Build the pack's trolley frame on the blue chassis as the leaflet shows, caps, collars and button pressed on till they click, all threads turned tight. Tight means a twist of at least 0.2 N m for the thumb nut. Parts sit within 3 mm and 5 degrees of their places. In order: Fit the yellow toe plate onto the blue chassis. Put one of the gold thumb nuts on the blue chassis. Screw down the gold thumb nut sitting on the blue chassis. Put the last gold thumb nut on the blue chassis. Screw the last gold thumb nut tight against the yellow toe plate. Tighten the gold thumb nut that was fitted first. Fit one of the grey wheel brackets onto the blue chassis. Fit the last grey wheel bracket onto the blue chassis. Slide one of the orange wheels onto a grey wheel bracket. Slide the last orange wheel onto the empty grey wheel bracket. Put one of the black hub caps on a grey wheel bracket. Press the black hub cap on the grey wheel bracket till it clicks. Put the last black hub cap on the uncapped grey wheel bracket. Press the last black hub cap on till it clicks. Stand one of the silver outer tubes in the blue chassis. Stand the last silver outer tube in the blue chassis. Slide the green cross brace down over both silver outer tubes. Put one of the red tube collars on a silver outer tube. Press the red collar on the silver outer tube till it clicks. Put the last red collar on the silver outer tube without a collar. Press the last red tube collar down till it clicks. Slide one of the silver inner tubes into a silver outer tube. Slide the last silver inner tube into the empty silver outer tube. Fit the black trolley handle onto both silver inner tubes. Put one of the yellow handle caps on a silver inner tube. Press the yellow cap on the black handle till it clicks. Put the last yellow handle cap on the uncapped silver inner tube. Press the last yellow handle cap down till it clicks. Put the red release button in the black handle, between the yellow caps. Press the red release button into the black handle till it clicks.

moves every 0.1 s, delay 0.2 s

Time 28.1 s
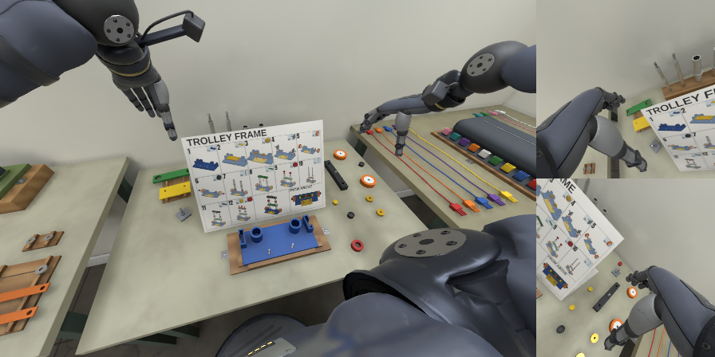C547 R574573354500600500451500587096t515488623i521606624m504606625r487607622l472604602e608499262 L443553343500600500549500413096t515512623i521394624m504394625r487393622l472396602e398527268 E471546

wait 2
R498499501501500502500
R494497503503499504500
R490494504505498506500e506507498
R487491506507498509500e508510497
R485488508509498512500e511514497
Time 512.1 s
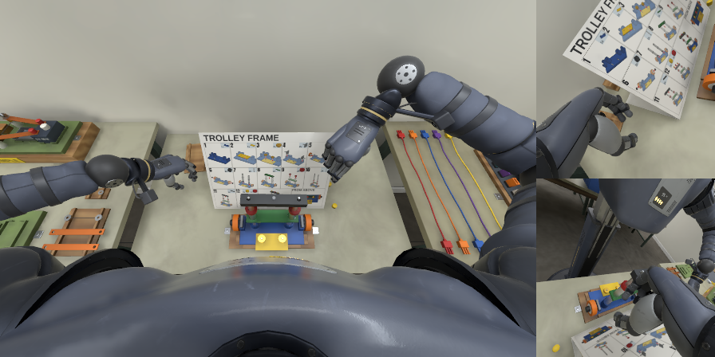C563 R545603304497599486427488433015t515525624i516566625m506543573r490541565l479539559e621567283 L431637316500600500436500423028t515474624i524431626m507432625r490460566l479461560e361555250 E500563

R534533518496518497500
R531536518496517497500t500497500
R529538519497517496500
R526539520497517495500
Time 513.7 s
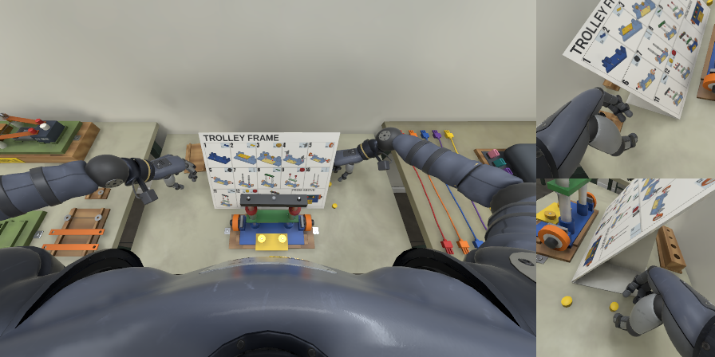C563 R562660331494597475403500525019t515523624i515570625m506543574r490540566l479539560e620583275 L431637316500600500436500423028t515474624i524431626m507432625r490460566l479461560e361555250 E500563

R501499500500500500500
R500501500
R499509498
R499517496e496504502
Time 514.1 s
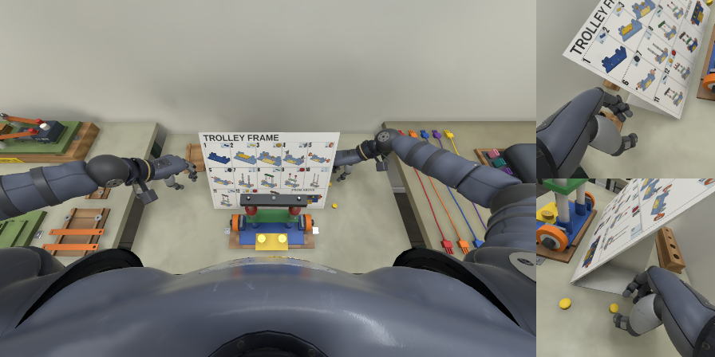C563 R561660331493597475403500525019t515523624i515570625m506543574r490540566l479539560e620583275 L431637316500600500436500423028t515474624i524431626m507432625r490460566l479461560e361555250 E500563

R500519496
R500517497
R499511498
hold
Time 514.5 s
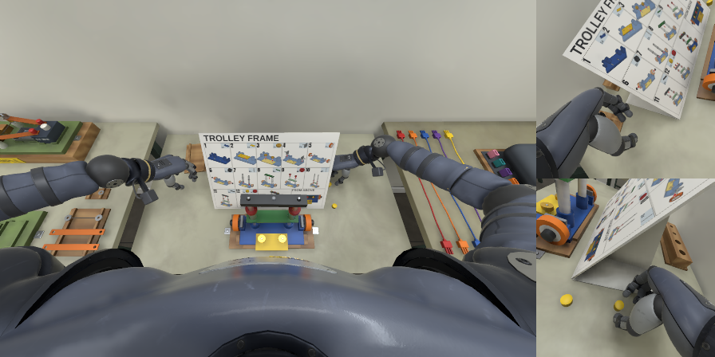C563 R561667330493597475403500525019t515523624i515570625m506543574r490540566l479539560e618585276 L431638316500600499436500423028t515474624i524431626m507432625r490460566l479461560e361555250 E500563

R500500500
Rt500504500i500497500
Rt500505500
Rt500505500i500496500
Rt500504500i500496500
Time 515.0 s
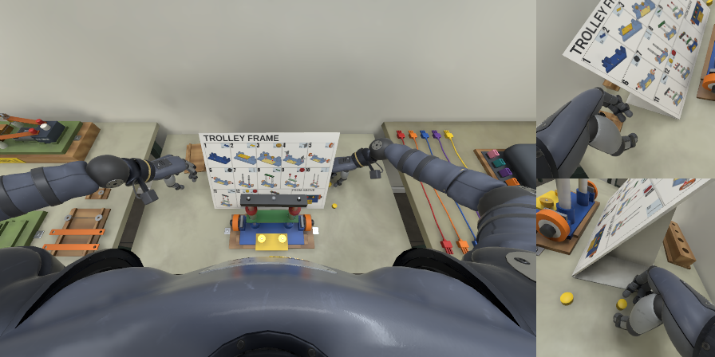C563 R561669330493597475403500525017t515524624i515569625m506543574r490540566l479539560e618587276 L431638316500600499436500423028t515474624i524431626m507432625r490460566l479461560e361555250 E500563

Rt500504500i500496500
Ri500496500
Rt500503500i500496500
Rt500503500i500496500
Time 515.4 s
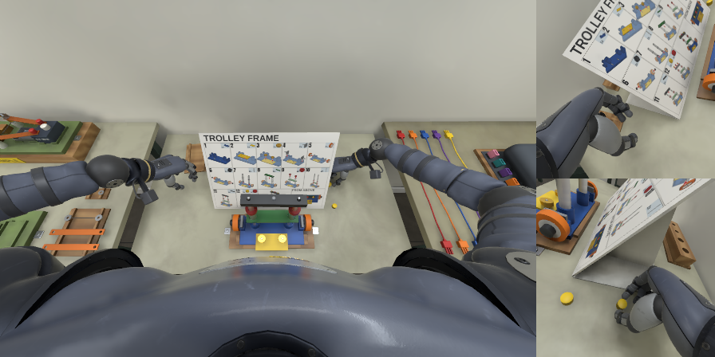C563 R561669330493597475403500525010t515529624i515565625m506543574r490540566l479539560e618587276 L431638316500600500436500423028t515474624i524431626m507432625r490460566l479461560e361555250 E500563

Rt500504500i500496500
Rt500501500i500498500
Rt501506498i501493498m500500499r500500499l500500499
Rt501511496i502488496m500500497r500500497l501500497
R500499500t501513495i502487495
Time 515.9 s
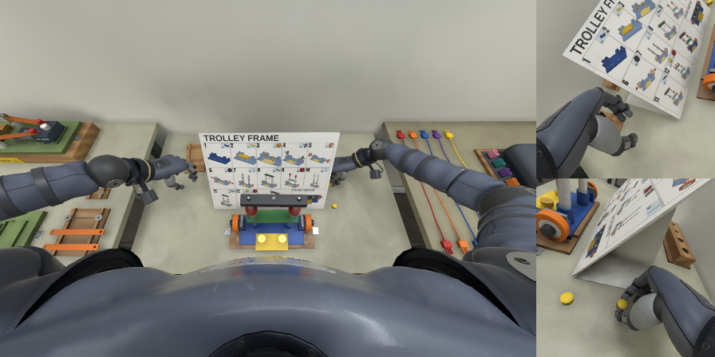C563 R561669330493597475403500525006t515532625i515562626m506543574r490540566l479539560e618587276 L431638316500600500436500423028t515474624i524431626m507432625r490460566l479461560e361555250 E500563

R500493500t501514496i502486496m500500497r500500497
R500487500i502487496m500500497r500500497l501500497
R500486500m500500497
R500487500m500500497r500500497
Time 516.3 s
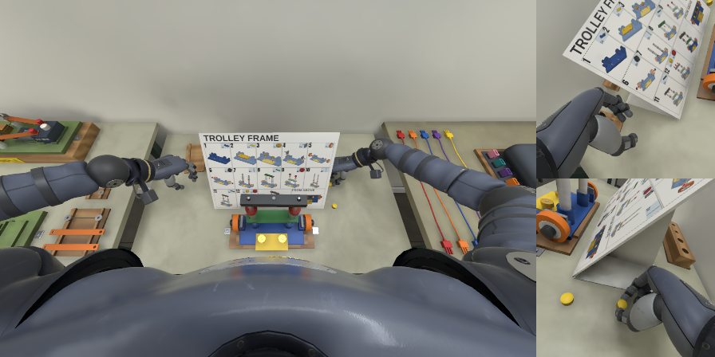C563 R561668330493597475403500525004t515533624i516560625m506544571r490540563l479539557e618586276 L431638316500600499436500423028t515474624i524431626m507432625r490460566l479461560e361555250 E500563

R500492500m500500497r500500497l500500498
hold
Rm500500497r500501497l500500498
hold
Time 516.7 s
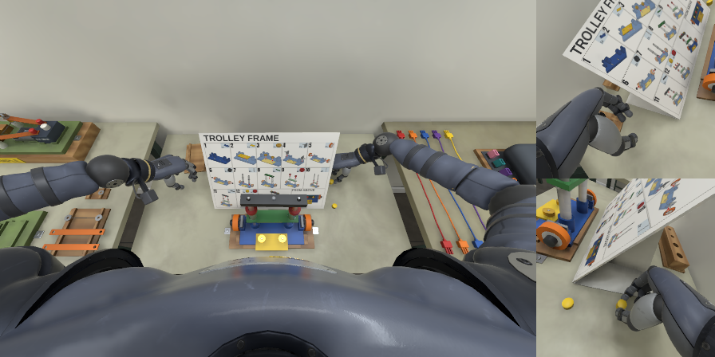C563 R561663330493597475403500525004t515533624i516560625m506544568r490540560l480539554e620584275 L431638316500600500436500423028t515474624i524431626m507432625r490460566l479461560e361555250 E500563

R501499499m500500497l500501499
R508491495500498500500
R515481490500496501500m500501498r499501499l500501499
R518470484501493502500
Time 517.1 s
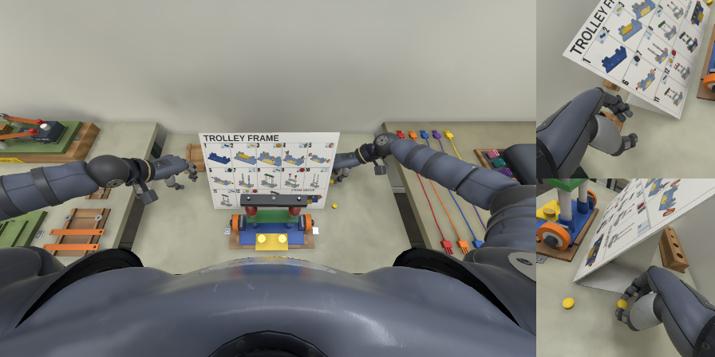C563 R561663330493597475403500525004t515533624i516560625m506544564r490541557l479540552e620584275 L431638316500600499436500423028t515474624i524431626m507432625r490460566l479461560e361555250 E500563

R516461479501491502500
R508456476502490502500i502487495r500502499l500501500
R499455476502490503500
R489456478501490503500
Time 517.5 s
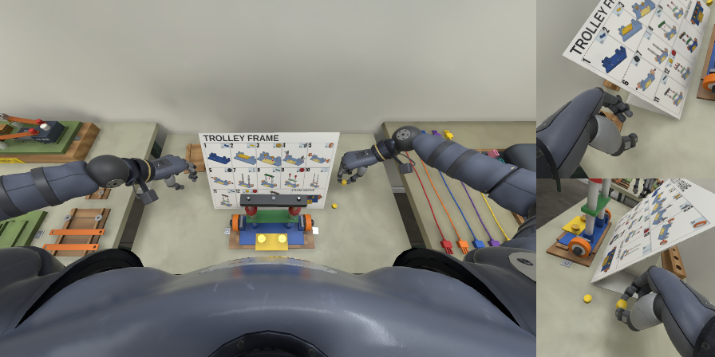C563 R568648322494597476401497514005t515533624i516560625m506545563r490542556l478541551e626576268 L431638316500600499436500423028t515474624i524431626m507432625r490460566l479461560e361555250 E500563

R482457480501489503500
R476459482501490503500e504487499
R472461483501491503500e501490504
R468463484501491502500e498495509
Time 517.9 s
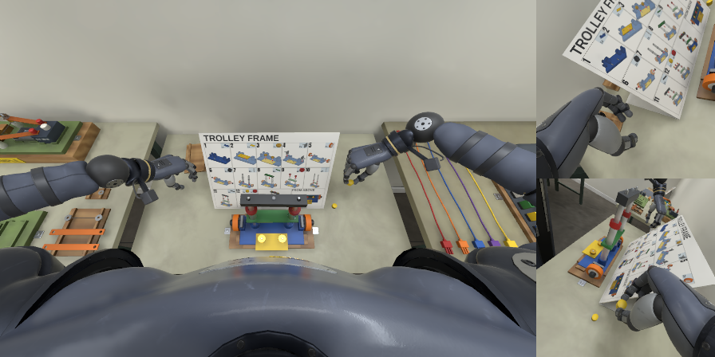C563 R564631314493597478400493500005t515533624i516560625m506545563r490543556l478541551e631568263 L431638316500600499436500423028t515474624i524431626m507432625r490460566l479461560e361555250 E500563

R465465486501491502500
R463467487501492501500
R461468488501492501500
R459470489500493500500
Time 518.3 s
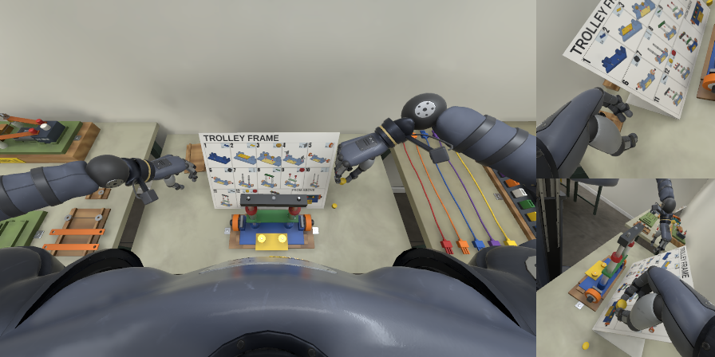C563 R549613306494598480402490485005t515533624i516560625m506545563r490543556l478541551e631565266 L431637316500600500436500423028t515474624i524431626m507432625r490460566l479461560e361555250 E500563

R458473489500494500500
R456476489500494500500
R454478489500495499500e470501542
R452482489499496498500e465498544
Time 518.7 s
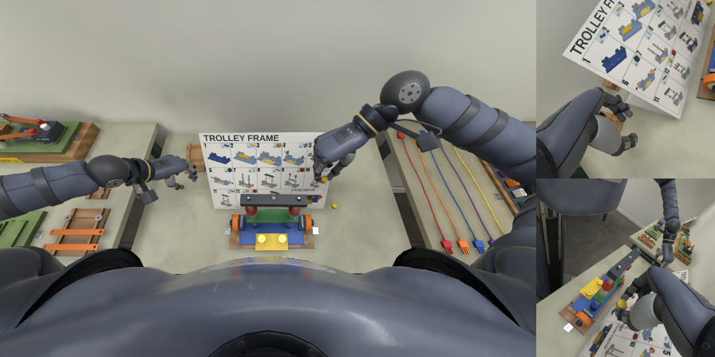C563 R531601301496598480404491474005t515533624i516560625m506545563r490543556l478541551e624567279 L431637316500600499436500423028t515474624i524431626m507432625r490460566l479461560e361555250 E500563

R451486489499497498500
R451491488499499498500
R451496487498500498500
R452501486497501497500
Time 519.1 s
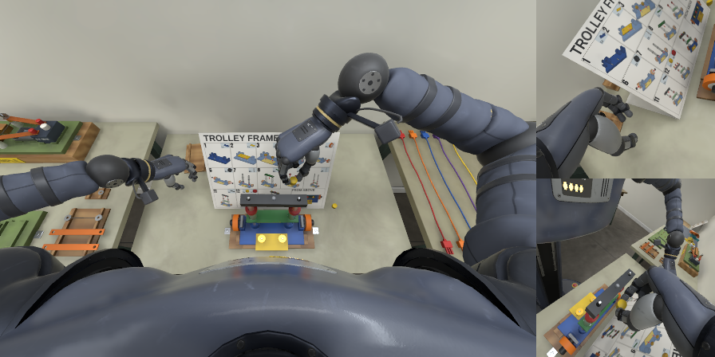C563 R510593296501598479405494469005t515533624i516560625m506545563r490543556l478541551e609567298 L431637316500600499436500423028t515474624i524431626m507432625r490460566l479461560e361555250 E500563

R455505486497502497500
R466506489498503499500
R479506492498503500500e482501507
R491503496
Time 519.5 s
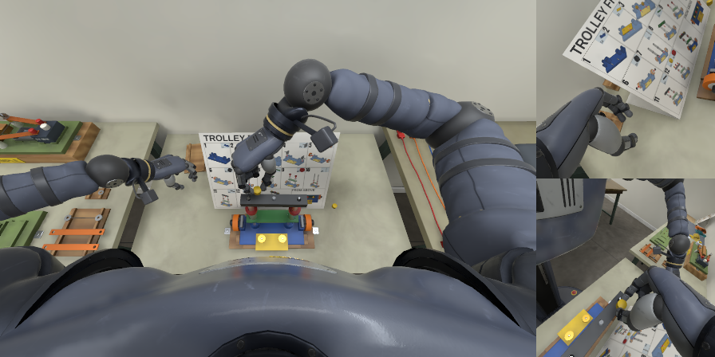C563 R490594290505597475405497470005t515533624i516560625m506545563r490543556l478541551e589568311 L431637316500600499436500423028t515474624i524431626m507432625r490460566l479461560e361555250 E500563

hold
hold
R500500500500500500500
R500501500
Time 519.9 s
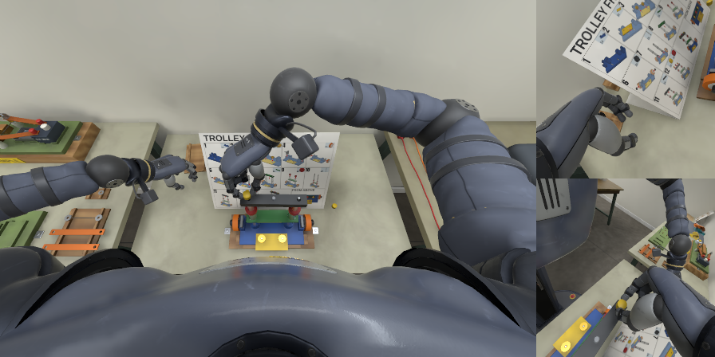C563 R486595288504596473404497473005t515533624i516560625m506545563r490543556l478541551e584569313 L431638316500600500436500423028t515474624i524431626m507432625r490460566l479461560e361555250 E500563

R501502500501500499500
R502504500502500499500
R502504500
R501503500
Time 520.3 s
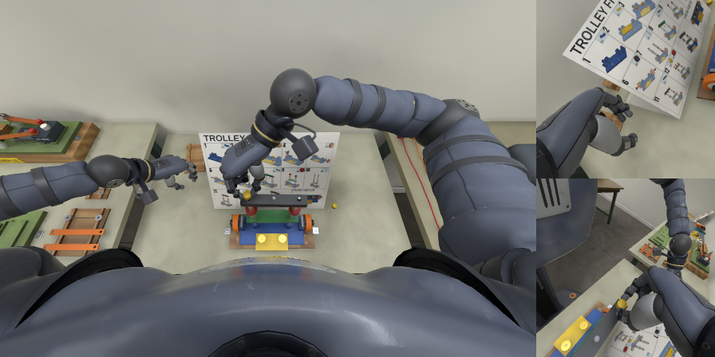C563 R487596288505596474404498473005t515533624i516560625m506545563r490543556l478541551e584569313 L431638316500600499436500423028t515474624i524431626m507432625r490460566l479461560e361555250 E500563

R500503500
R500504500
R500505500
R500505500
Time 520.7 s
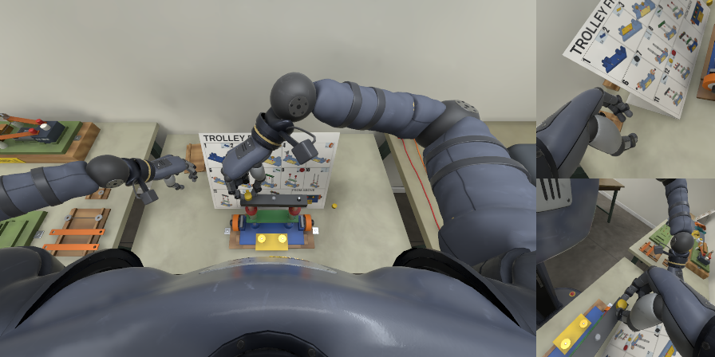C563 R487598288505597475404498472005t515533624i516560625m506545563r490543556l478541551e584569313 L431638316500600499436500423028t515474624i524431626m507432625r490460566l479461560e361555250 E500563

R500505500
hold
R500501500
hold
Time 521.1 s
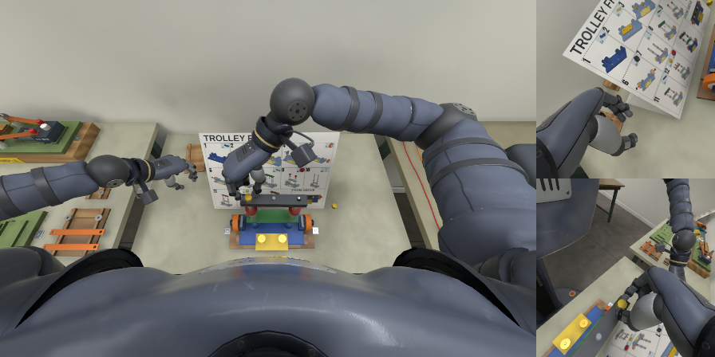C563 R487600288505597475404498473005t515533624i516560625m506545563r490543556l478541551e584570312 L431638316500600500436500423028t515474624i524431626m507432625r490460566l479461560e361555250 E500563

hold
Rt501507498i501494498
Rt499500500i500499500
Rt500498500i500501500
Rt500497500i500502500
Rt500496500i500504500
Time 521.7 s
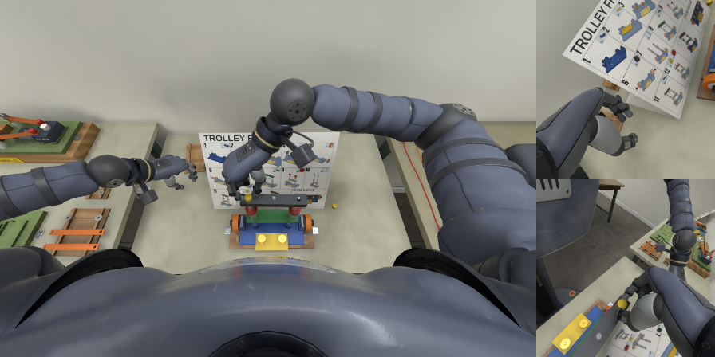C563 R487600289505597475404498473006t515532624i515562625m506545563r490543556l478541551e584571312 L431638316500600500436500423028t515474624i524431626m507432625r490460566l479461560e361555250 E500563

hold
Rm500499503r500498502l500499502
R501500500m500498505r500499504l501497503
R502496500i500501500m500499506r500498507l501498505
